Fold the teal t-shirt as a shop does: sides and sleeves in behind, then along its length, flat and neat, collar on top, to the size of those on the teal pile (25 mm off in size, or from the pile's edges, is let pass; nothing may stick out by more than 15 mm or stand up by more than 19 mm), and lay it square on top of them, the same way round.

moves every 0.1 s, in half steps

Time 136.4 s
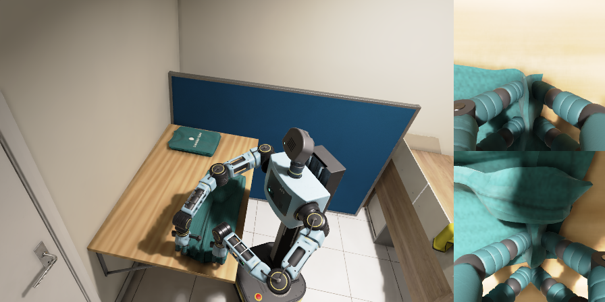C538 R471808443501600500482500402005t519496631i519517631m481506633r481496633e509740508 L515808431500600500482500402003t519508631i519489631m481490631r481510631e571755380

Rt500530479i500456469m500457462r500543460 Lt500470480
Rt500528480
Rr500542461
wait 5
R500494502 L506496502
R496484504 L512488503
R492474505 L516478505
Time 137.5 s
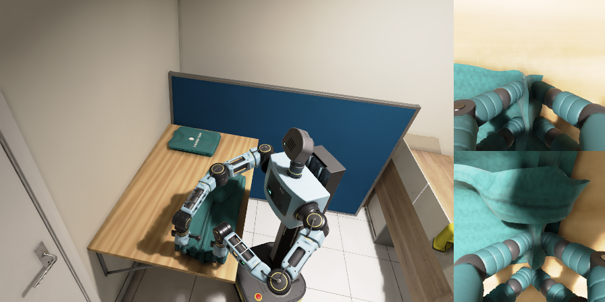C538 R470807443501600500482500402003t519497630i519516631m481506632r481497632e509740508 L516807431500600500482500402002t519508631i519489631m481490631r481510631e571754379

R491466507e496478502 L519470510
R493460509 L519464512
R495456512 L519460514
R498454518 L519456518
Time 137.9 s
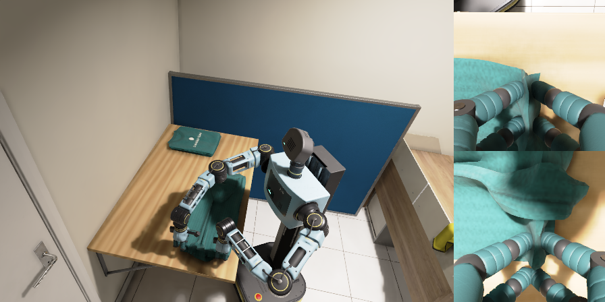C538 R468800444500600500482500402003t519497630i519516631m481506632r481497632e508736510 L519801433500600500482500402002t519508631i519489631m481490631r481510631e572753378

R500452522 L520452522
R502450528 L520450528
R501446530 L520448530
R505446533 L517448534e477472508
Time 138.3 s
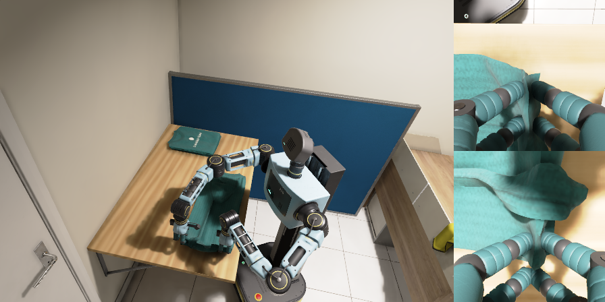C538 R468792449500600500482500402003t519497630i519516631m481506632r481497632e505732516 L522792438500600500482500402002t519508631i519489631m481490631r481510631e570751379

R505446535 L515446535e473458506
R507448535 L511446535e469446507
R507448535 L511448535e471446508
R509448535 L509448535e473448510
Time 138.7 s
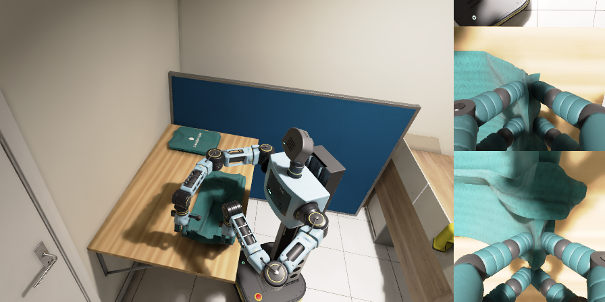C538 R469783455500600500482500402003t519497630i519516631m481506632r481497632e503728523 L524783444500600499482499402002t519508631i519489631m481490631r481510631e565743380

R509450535 L511450535e475448512
R509452535 L509450537e475452516
R509454533 L509454535e476454518
R509456531 L509456535e478452518
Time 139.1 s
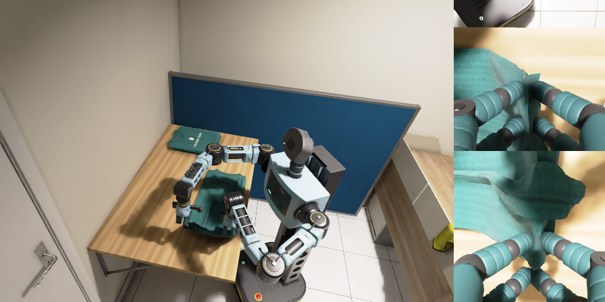C538 R470775460500600500482500402003t519497630i519516631m481506632r481497632e502725530 L525775450500600499482499402002t519508631i519489631m481490631r481510631e560734383

R507460531 L509458533e483456515
R508464529e500482526 L507462531e485458517
R508468527e497486514 L506466527e489458515
R508472523e500484520 L506472523e491464513
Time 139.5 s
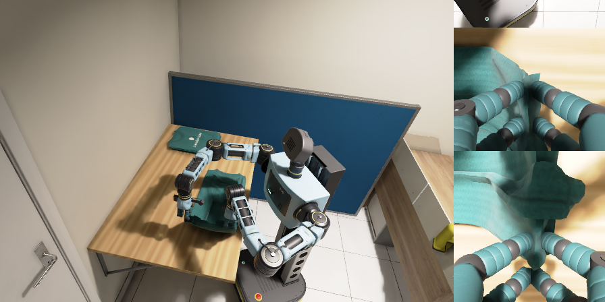C538 R471769465500600500482500402003t519497630i519516631m481506632r481497632e501722535 L526769455500600499482499402002t519507631i519489631m481490631r481510631e557726386

R506478519 L506478519
R505484512 L505484512
hold
hold
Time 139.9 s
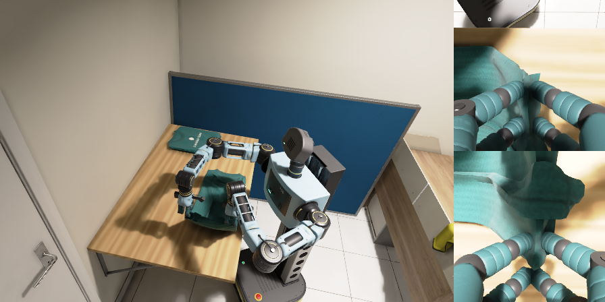C538 R472766467500600500482500402003t519497630i519516631m481506632r481497632e501720537 L527766457500600500482500402002t519508631i519489631m481490631r481510631e556723388

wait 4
R502500498
hold
hold
hold
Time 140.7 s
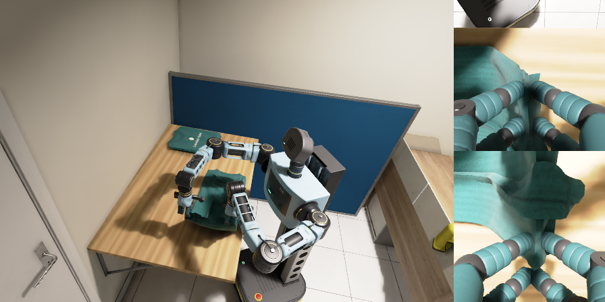C538 R472766467500600500482500402003t519497630i519516631m481506632r481497632e501720537 L527766457500600500482500402002t519507631i519489631m481490631r481510631e556723388

hold
B499498500
B494491500
B488480500
B482469500
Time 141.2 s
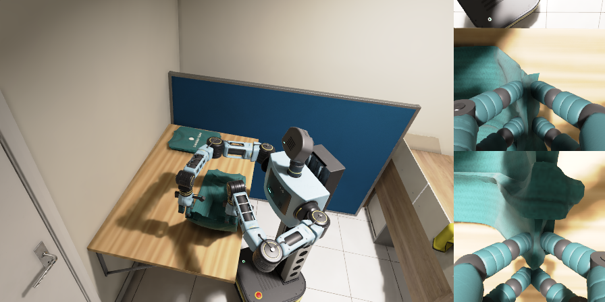C538 R472767470500600501482501402003t519497630i519516631m481506632r481497632e502720541 L527767460500600500482500402002t519507631i519489631m481490631r481510631e557723392

B476461499
B471454499
B468448499
B467444500
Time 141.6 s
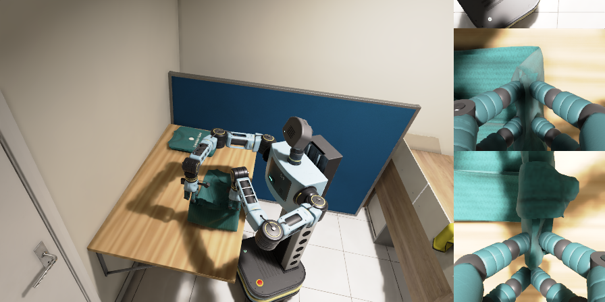C538 R477766493500600500482500402003t519497630i519516631m481506632r481497632e506720563 L532766483500600500482500402002t519508631i519489631m481490631r481510631e561723414

B466443500
B466444500
B468447499
B471452499
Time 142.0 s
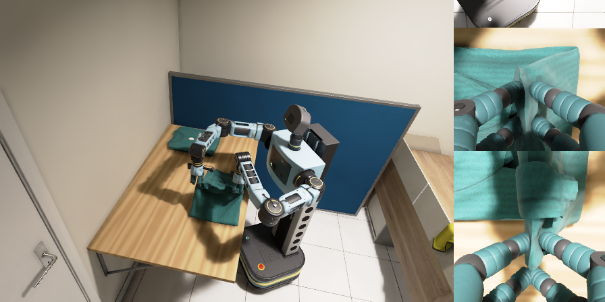C538 R481766521500600500482500402003t519497630i519516631m481506632r481497632e511720590 L536766511500600499482499402002t519508631i519489631m481490631r481510631e566723441

B475459499
B479467500
B485476500
B492487500
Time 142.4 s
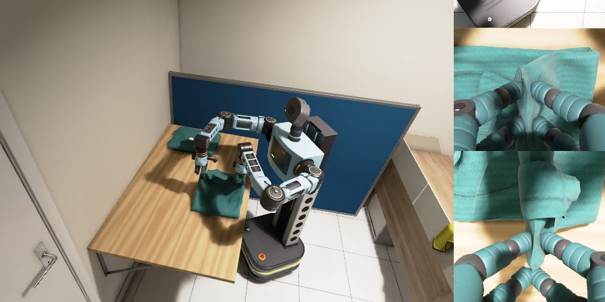C538 R485766538500600500482500402003t519497630i519516631m481506632r481497632e515720607 L540766528500600499481499402002t519508631i519489631m481490631r481510631e569723458

hold
L501500494502498500500
hold
hold
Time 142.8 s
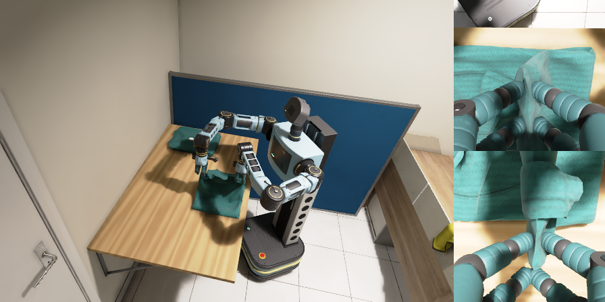C538 R485767538500600500482500402003t519497630i519516631m481506632r481497632e515720608 L539766528500600500482500402002t519507631i519489631m481490631r481510631e569723459

hold
hold
L502500500
hold
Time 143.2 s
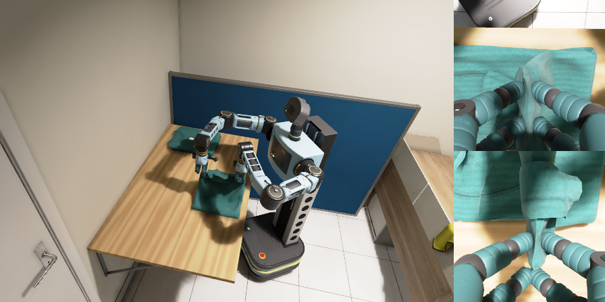C538 R485766539500600500482500402003t519497630i519516631m481506632r481497632e515720609 L540766529500600500482500402002t519507631i519489631m481490631r481510631e569723459

hold
hold
hold
R503504506 L503504506
R505510512498500500500 L505510512498500500500
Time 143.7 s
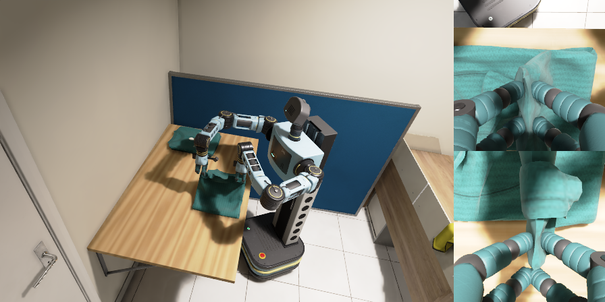C538 R485767539500600500482500402003t519497630i519516631m481506632r481497632e515720609 L540767529500600500482500402002t519507631i519489631m481490631r481510631e569723459

R504516520496500502500 L506516521496500502500
R506520527494500501500 L506520527494500501500
R505524531494500501500 L507524531494500501500
R507526533494500501500 L507528533494500501500
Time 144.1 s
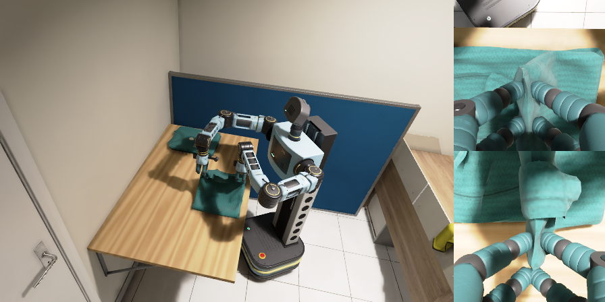C538 R485770543500600497482497402003t519497630i519516631m481506632r481497632e515723615 L540770533499600497482497402002t519508631i519489631m481490631r481510631e567724463

R507530535494500501500 L509530533494500501500
R509532537492500501500 L509532537492500501500
R509534539492500501500 L509534539492500503500
R509536541492500501500 L511536541492500503500
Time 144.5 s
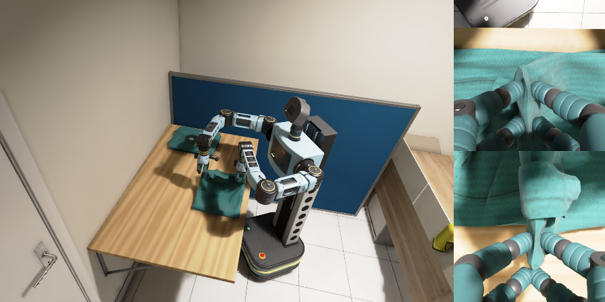C538 R486776549499600493482493402003t519497630i519516631m481506632r481497632e516726624 L541776539499600493482492402002t519508631i519489631m481490631r481510631e563725470

R509536541492500501500 L511538541492500503500
R511538541492500501500 L511538541492500501500
R510540543490500501500 L511540541490500501500
R510540543490500501500t500527481 L510540543490500503500m500542466
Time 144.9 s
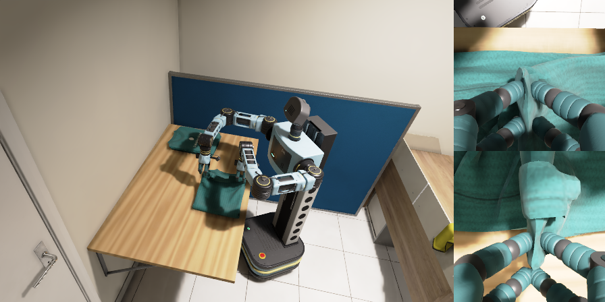C538 R487782556498599488482487402003t519497630i519516631m481506632r481497632e519729633 L543782546498599487482487402002t519508631i519489631m481490631r481510631e559727478

R510542543490500501500 L510542543490500503500
R511540541490500503500 L511542541490500503500
R509540541490500503500 L511540539490500503500i500542467
R509538539488500503500 L511540539490500503500
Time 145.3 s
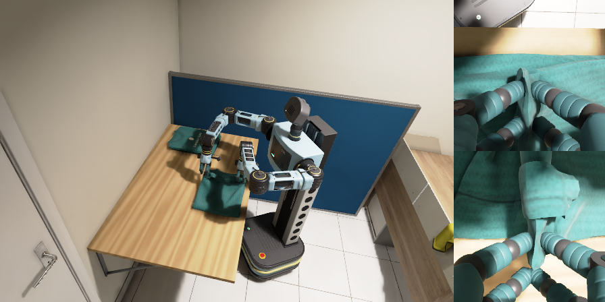C538 R489790563496598481482481403003t519497630i519516631m481506632r481497632e523733643 L544790553497598480482480404002t519508631i519489631m481490631r481510631e557729489

R509538539490500501500 L511538539492500503500
R509538537490500501500 L509538537492500503500
R507534535 L509534533494500501500
R509532531 L509532531496500502500
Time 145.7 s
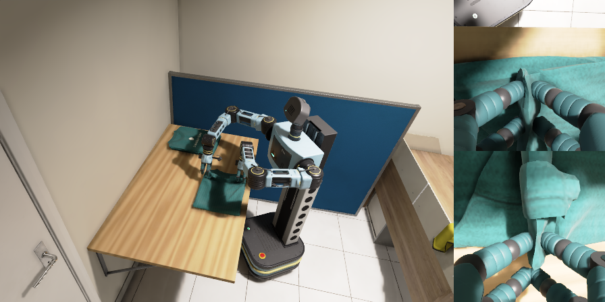C538 R490796570495597475482475405003t519498630i519516631m481506632r481497632e528735650 L545796560496597475483475405002t519508631i519489631m481491631r481510632e556732498

R508528529498500500500 L510528527
R508526525 L508526525
R506522521 L506522523
R507518517 L504518518
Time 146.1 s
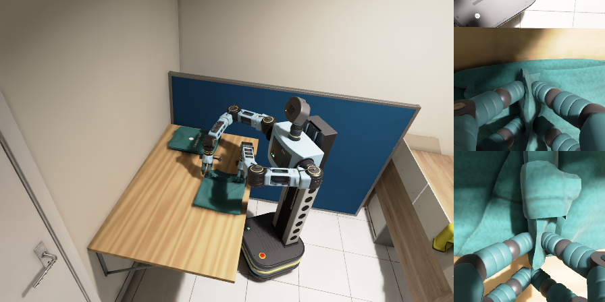C538 R491801574496597475482474405003t519498630i519516631m481506632r481497632e531736654 L546801564495596474483474405002t519508631i519489631m481491631r481510632e557734504

R505510512 L505510512
L504504504
hold
L502500498
hold
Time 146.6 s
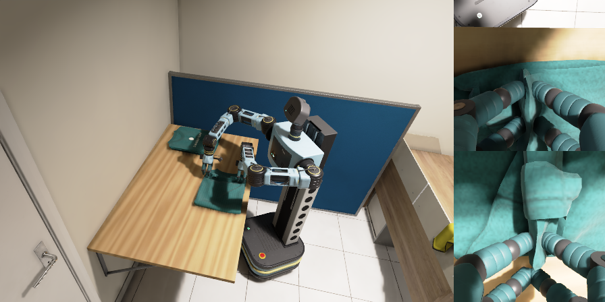C538 R491803576496597475482474405003t519498630i519516631m481506632r481497632e532736655 L546803566495597474483474405002t519508631i519489631m481491631r481510632e557735505

hold
hold
hold
hold
L504500498
hold
hold
L502498498
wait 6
R502498498502500500500t500524483i500459472m500461466r500540465 L502500500502500500500t500472482i500540470m500540469r500459468
R502498500504500500500t500511492i500472485m500476482r500524482e494492496 L502500500504500498500t500485490i500526484m500526484r500473483
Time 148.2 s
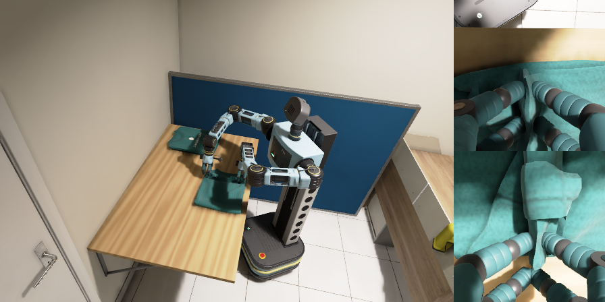C538 R491803576496597475482474405003t519497630i519516631m481506632r481497632e532736655 L546803566495597475483474405002t519508631i519489631m481490631r481510632e557735505

R502498500506500501500t500490500i500494497m500502496r500496496 L504498500506500499500t500505498i500501497m500501497r500499496
R502498502508500499500t500480501i500507500m500517499r500481499 L504498502508500499500t500514500i500488500m500487500r500512499
R504496502510500499500t500480501i500510501r500481500 L504496502510500499500t500515501i500485501m500485500r500514500
R504496504510500499500t500485501i500512502r500485501 L502498502510500499500t500513502i500486502m500485501r500514501
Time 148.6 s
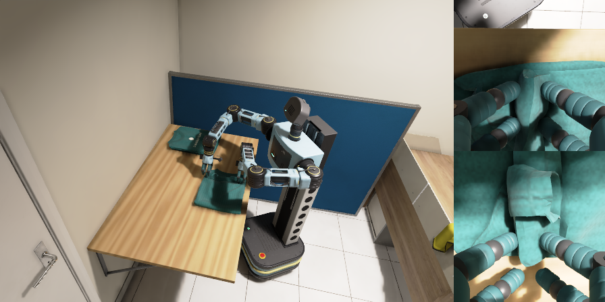C538 R491803577496598479482479404023t519480631i519519630m481517630r481484631e530735653 L547803566496598479483479404022t519520631i519482630m481482631r481518631e557736503

R504496502510500499500t500496501i500505501 L502498502510500499500t500504501i500494501m500494501r500506501
R502496502512500499500i500501500 L504498502510500497500i500499500m500499500r500501500
R502496502512500497500t500503500 L504496504512500497500i500502500r500498500
R502496504512500497500i500499500 L504496504512500497500t500495498i500508498m500508498r500492498
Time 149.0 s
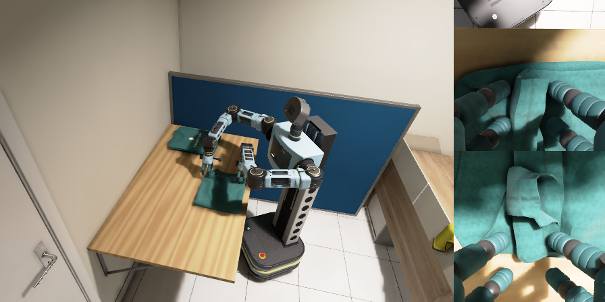C538 R491802577497599485482485403032t519476631i519524631m481523631r481477631e529734651 L547802567497599485482485403032t519524632i519476631m481476631r481524631e557736500

R504496502510500497500 L502498502512500499500t500491497i500513496m500513496r500487496
R504498502510500499500 L502498502510500499500t500494499i500509498m500509498r500491498
R504498502508500499500 L502498502508500499500i500504500m500503500r500497500
R504498502506500499500 L502498500506500499500i500500501
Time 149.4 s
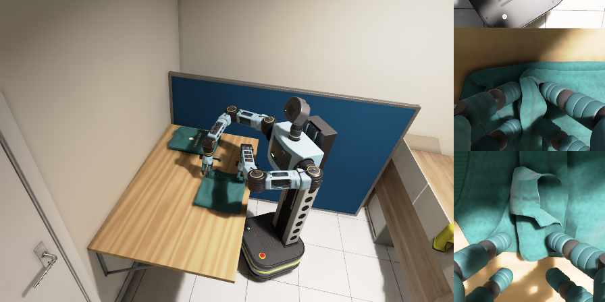C538 R491802578498600491482491402030t519477631i519523631m481523631r481477631e528734649 L547802568498600491482491402015t519517630i519486629m481485629r481514629e557737497

R502498500504500500500 L504498500i500499501
Li500499501m500499501r500501501
Li500499501m500499501r500501501
Li500499501m500499501r500501501
hold
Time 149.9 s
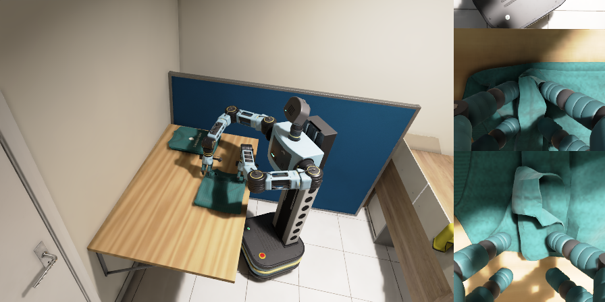C538 R491802578498600493482493402030t519477631i519523631m481523631r481477631e527734649 L547802568499600493482493402017t519517630i519484631m481483631r481516631e557737497

Lm500499500r500501500
R504498500502500500500 L502500500502500500500t500500501
R506500502504500498500 L502502502504500500500
R508502505 L501502506506500501500
R509502507506500499500 L503504508506500499500
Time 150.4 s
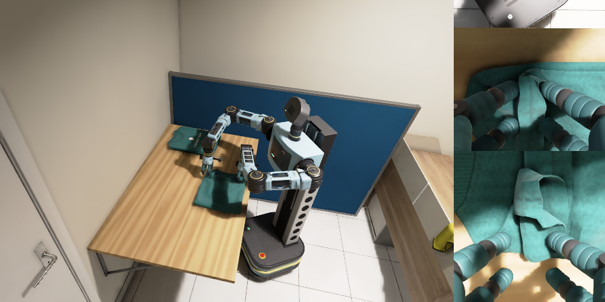C538 R492802579499600495482495402030t519477631i519523631m481523631r481477631e527734649 L547802569499600495482495402017t519517631i519484631m481482630r481517630e557738496

R509502511506500499500 L503502510506500499500
R511502513506500499500 L503502512506500499500
R511502515506500501500 L503502514
R511502517 L504502518504500500500
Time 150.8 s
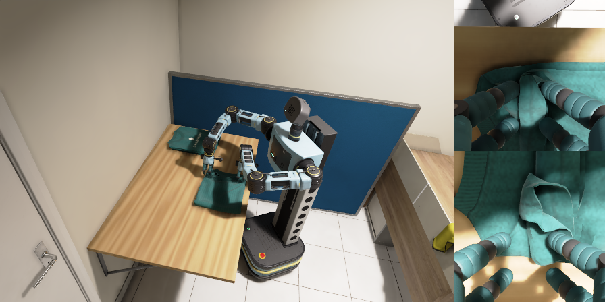C538 R493803581500600498482498402030t519477631i519523631m481523631r481477631e527734649 L547803571500600498482498402017t519517631i519484631m481482630r481517630e557739497

R510500519 L504500520
R510500519502500498500 L504500520
R512498519 L504500520502500500500
R510500519 L506500521
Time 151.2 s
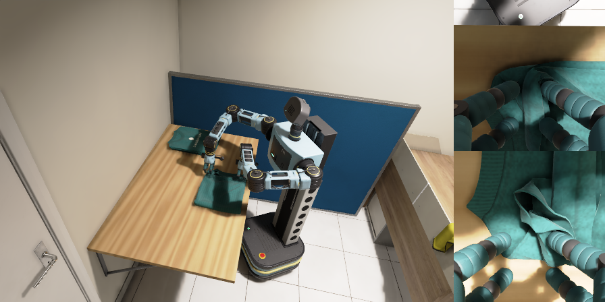C538 R495803585500600499482499402030t519477631i519523631m481523631r481477631e529734652 L547803575500600499482499402017t519517631i519484631m481482630r481517630e557739500

R509498515502500500500 L505500516
hold
R504498502 L504498502502500500500
hold
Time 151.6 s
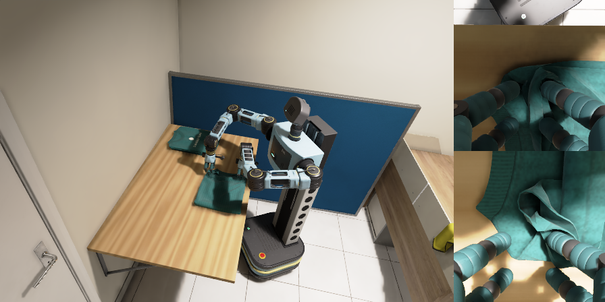C538 R495803586500600500482500402030t519477631i519523631m481523631r481477631e530734653 L548803577500600500482500402017t519517631i519484631m481482630r481517630e557740502

L502498498
hold
L502500500
R506500504 L504500504
R507500511 L505500510
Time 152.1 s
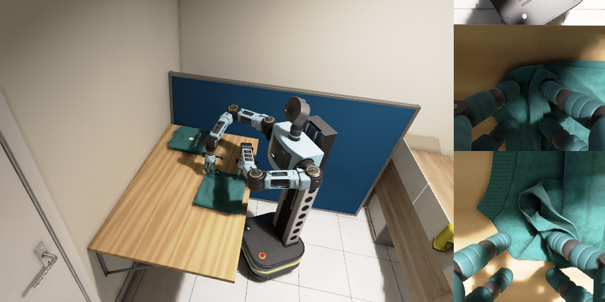C538 R495803587500600500482500402030t519477631i519523631m481523631r481477631e530734653 L548803577500600500482500402017t519517631i519484631m481482630r481517630e557740501

R509500517 L505500516
R508500519 L504502518
R508500519 L504502520
R506500519 L506500521
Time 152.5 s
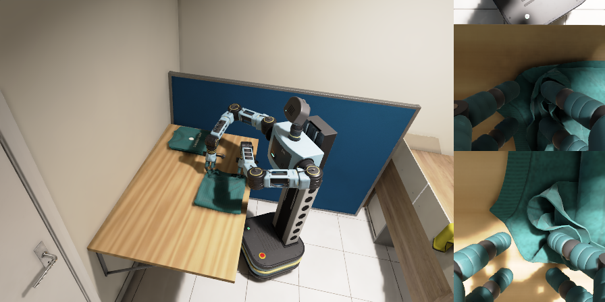C538 R496803590500600500482500402030t519477631i519523631m481523631r481477631e532734656 L548803581500600500482500402017t519517631i519484631m481482630r481517630e558740505

R506500519 L504500518
R506498519 L506500519
R508490519 L504492518
R507478517 L504480518
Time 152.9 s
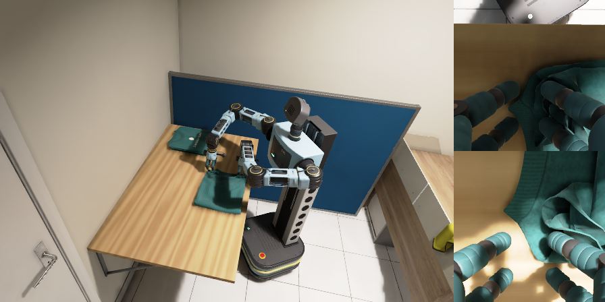C538 R497803594500600500482500402030t519477631i519523631m481523631r481477631e535733658 L549803584500600500482500402017t519517631i519484631m481482630r481517630e558740508

R505466512 L503466514
R503458506 L501458506
R501452490 L497452490t500506500i500493500m500494501r500506501
R496446472 L492448471
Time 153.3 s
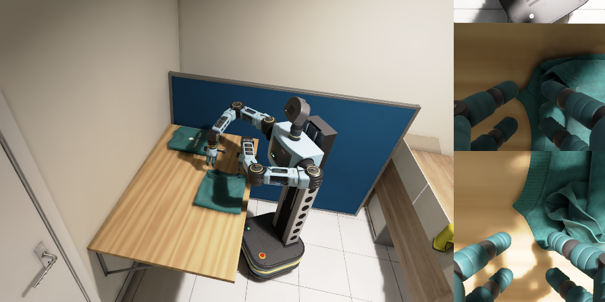C538 R497796594500600500482500402030t519477631i519523631m481523631r481477631e536732660 L548796585500600500482500402023t519520631i519481631m481480631r481519631e558737509

R494450455 L488450457
R493456445 L486456447m500498500
R493464439 L485464441
R493470435e460488452 L485470437
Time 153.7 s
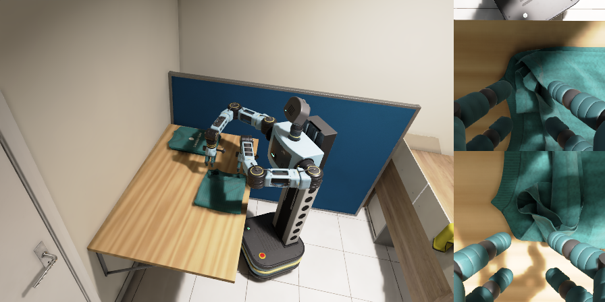C538 R496789585500600500482500402030t519477631i519523631m481523631r481477631e531731654 L546789576500600500482500402030t519523631i519477631m481477631r481523631e556734501

R492474433e462490451 L483474434
R492476431 L486478433
R492480429 L486482433
R494484429 L486486433
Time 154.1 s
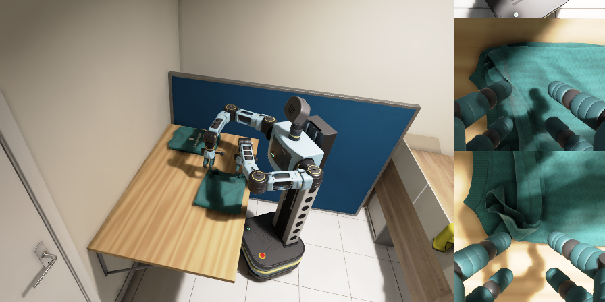C538 R494785573500600500482500402030t519477631i519523631m481523631r481477631e524729645 L543785564500600500482500402030t519523631i519477631m481477631r481523631e557732490

R496488431 L485488435
R495492435 L487490437
R497494444 L489494443
R496496451 L490496451
